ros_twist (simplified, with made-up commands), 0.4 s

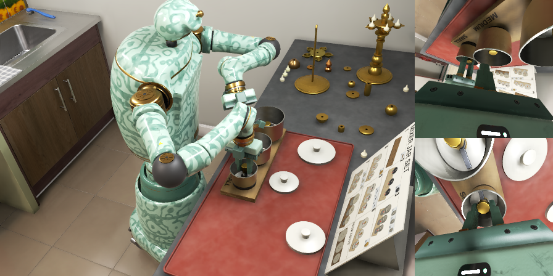R 406 -259 88, 0 0 -100, 96 -28 0, 26. L 386 -121 151, 35 -60 -72, 87 50 0, 0. Base. Camera 627 -1250 1061, -25 73 -63, 96 25 -9

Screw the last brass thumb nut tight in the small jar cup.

right_twist: {linear: {x: 0.000, y: -0.001, z: -0.021}, angular: {x: 0.00, y: 0.00, z: 0.00}}
right_gripper: {position: 0.001}
left_twist: {linear: {x: 0.000, y: 0.000, z: 0.000}, angular: {x: 0.00, y: 0.00, z: 0.00}}
left_gripper: {position: 0.000}
cmd_vel: {linear: {x: 0.000, y: 0.001}, angular: {z: 0.002}}
